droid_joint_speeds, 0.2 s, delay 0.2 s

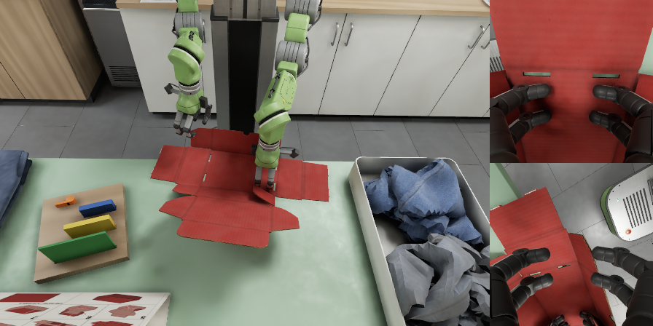R joints -6 -30 75 67 52 -139 -95, 445 -165 890, 6 -2 -100, -89 45 -6, 48, tips 19 -32 131, 18 32 131, -18 32 130, -18 -32 131. L joints -15 23 17 59 43 -123 -131, 564 64 801, 0 0 -100, 99 -15 0, 48, tips 18 32 131, 18 -32 131, -18 -32 131, -18 31 130. Torso joints 715. Base. Camera 1146 -26 1590, -62 3 -78, 1 100 3

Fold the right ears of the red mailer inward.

[0.02, 0.18, -0.71, 0.19, -0.46, 0.67, -0.63, 0.62, 0.000, 0.000, 0.000, 0.000, 0.000, 0.000, 0.000, 0.000, 0.000, 0.000, 0.000, 0.000, 0.00, 0.00, 0.00, 0.00, 0.00, 0.01, 0.00, 0.59, 0.000, 0.000, 0.000, 0.000, 0.000, 0.000, 0.000, 0.000, 0.000, 0.000, 0.005, 0.000, 0.001, 0.000, 0.000, 0.00]
